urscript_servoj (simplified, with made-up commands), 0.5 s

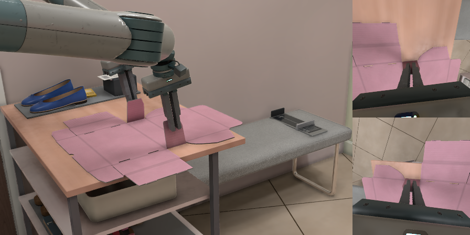R joints 78 8 -97 72 73 -71 -23, 700 40 815, 16 6 -99, -99 0 -16, 8. L joints 91 44 -119 92 82 -55 -25, 669 307 815, 16 -3 -99, 96 22 15, 8. Torso joints 726. Base. Camera 178 -1142 1331, 38 85 -36, 90 -42 -5
right: servoj([1.3549, 0.1331, -1.6844, 1.2501, 1.2771, -1.2458, -0.3983])
right: rq_move(239)
left: servoj([1.5895, 0.7630, -2.0708, 1.6131, 1.4304, -0.9517, -0.4313])
left: rq_move(239)
set_torso([0.726])
set_base([0.000, 0.000, 0.0000])

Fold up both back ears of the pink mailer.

right: servoj([1.2629, 0.0283, -1.6806, 1.0627, 1.3076, -1.1463, -0.4791])
right: rq_move(237)
left: servoj([1.4685, 0.6697, -2.0362, 1.4922, 1.4842, -0.8666, -0.4651])
left: rq_move(237)
set_torso([0.730])
set_base([0.000, 0.000, 0.0004])
